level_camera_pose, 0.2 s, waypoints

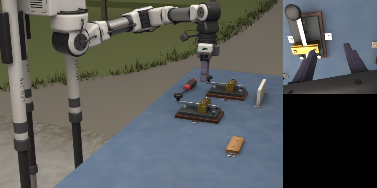R 223 402 1438, -2 100 -5, 25 5 97, 52. Base. Camera 1375, 0 31 95, 100 0 0
R556600609498600495525505597052 B500500500

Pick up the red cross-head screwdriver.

R555600618495599490479509597052
